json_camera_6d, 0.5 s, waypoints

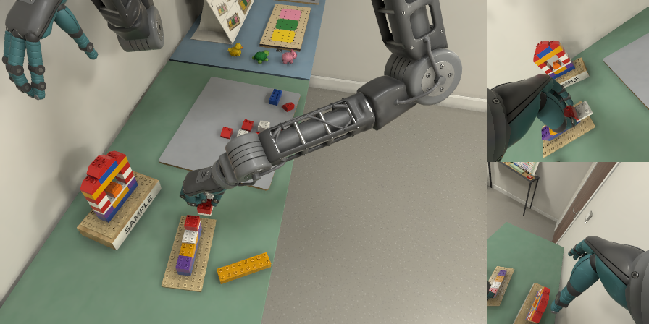R -288 -147 550, 0 64 77, -47 68 -57, 96, tips 15 -12 123, 21 106 124, 4 106 125, -13 107 122. L -91 92 812, 0 64 77, 99 12 -10, 25, tips 14 -26 124, 23 -66 125, 6 -66 124, -10 -43 56. Base. Camera 800, 0 -64 -77
{"right": {"position": [-0.288, -0.147, 0.550], "rotation": [0.881, 0.361, -0.307, -0.474, 0.675, -0.565], "gripper": 0.096, "thumb": [0.015, -0.012, 0.123], "index": [0.021, 0.106, 0.124], "middle": [0.004, 0.106, 0.125], "ring": [-0.013, 0.107, 0.122]}, "left": {"position": [-0.091, 0.092, 0.812], "rotation": [0.159, -0.757, 0.634, 0.987, 0.121, -0.104], "gripper": 0.025, "thumb": [0.014, -0.026, 0.124], "index": [0.023, -0.066, 0.125], "middle": [0.006, -0.066, 0.124], "ring": [-0.010, -0.043, 0.056]}, "base": [0.000, 0.000, 0.000]}

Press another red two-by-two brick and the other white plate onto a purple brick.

{"right": {"position": [-0.288, -0.148, 0.550], "rotation": [0.881, 0.360, -0.308, -0.474, 0.676, -0.565], "gripper": 0.096, "thumb": [0.015, -0.012, 0.123], "index": [0.021, 0.106, 0.124], "middle": [0.004, 0.106, 0.125], "ring": [-0.013, 0.107, 0.122]}, "left": {"position": [-0.135, 0.178, 0.754], "rotation": [0.129, -0.758, 0.639, 0.992, 0.098, -0.085], "gripper": 0.010, "thumb": [0.020, -0.065, 0.107], "index": [0.020, -0.045, 0.117], "middle": [0.005, -0.048, 0.116], "ring": [-0.010, -0.043, 0.056]}, "base": [0.000, 0.000, 0.000]}
